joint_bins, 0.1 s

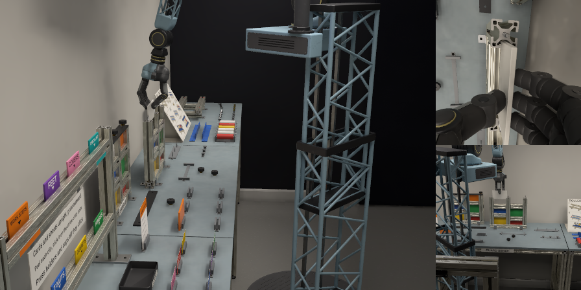R joints -32 53 2 111 0 6 -11, 598 359 1131, 14 12 -98, 70 68 19, 1, tips 0 -14 176, 30 11 178, 0 11 178, -30 10 178. Torso joints 926. Base. Camera -1246 1716 1621, 70 -66 -28, -69 -73 1

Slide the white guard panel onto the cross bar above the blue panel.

128 129 128 127 128 127 128 0 128 128 128 128 128 128 128 128 128 128 128 128 128 128 128 128
